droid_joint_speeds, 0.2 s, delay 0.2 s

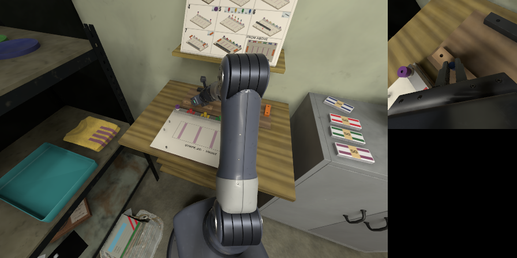R joints 15 43 82 59 29 97, 675 -65 45, 66 26 -71, 37 -93 0, 15. Torso joints 379. Base. Camera 16 131 601, 63 -18 -76, -28 -96 0

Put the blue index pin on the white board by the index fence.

[0.07, -0.18, 0.03, -0.19, 0.13, 0.18, 1.00, 0.000, 0.000, 0.000, 0.00]
